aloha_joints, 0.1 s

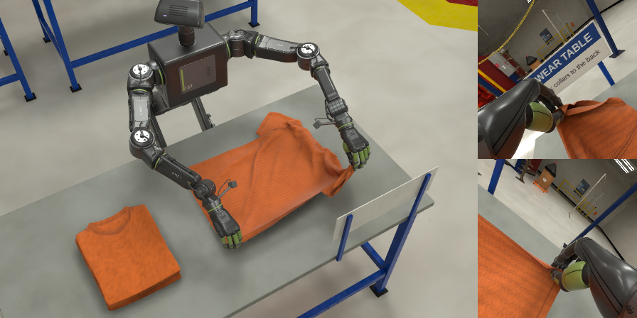R joints 83 27 -95 54 54 -32 45, 755 -202 70, 31 3 -95, 95 9 31, 0, tips 16 44 122, 20 57 126, 4 56 125, -12 51 122, -28 53 109. L joints 98 38 -103 57 -103 27 -153, 763 302 196, 42 -4 -91, -90 8 -42, 0, tips 16 -44 122, 22 -58 125, 4 -55 124, -13 -52 122, -28 -54 109. Torso joints 354. Base. Camera 1631 -672 1721, -56 31 -77, 50 87 -1
[1.715, 0.669, -1.805, 0.987, -1.804, 0.472, -2.672, 0.00, 0.016, -0.044, 0.122, 0.022, -0.058, 0.125, 0.004, -0.055, 0.124, -0.013, -0.052, 0.122, -0.028, -0.054, 0.109, 1.455, 0.478, -1.660, 0.950, 0.946, -0.553, 0.779, 0.00, 0.016, 0.044, 0.122, 0.020, 0.057, 0.126, 0.004, 0.056, 0.125, -0.012, 0.051, 0.122, -0.028, 0.053, 0.109, 0.354, 0.000, 0.000, 0.000]

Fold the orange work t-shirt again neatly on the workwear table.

[1.716, 0.671, -1.806, 0.991, -1.809, 0.473, -2.667, 0.00, 0.018, -0.059, 0.116, 0.020, -0.045, 0.121, 0.004, -0.052, 0.122, -0.013, -0.052, 0.122, -0.028, -0.054, 0.109, 1.455, 0.478, -1.660, 0.951, 0.944, -0.554, 0.781, 0.00, 0.018, 0.059, 0.115, 0.020, 0.044, 0.121, 0.004, 0.051, 0.123, -0.012, 0.052, 0.122, -0.028, 0.054, 0.109, 0.354, 0.000, 0.000, 0.000]
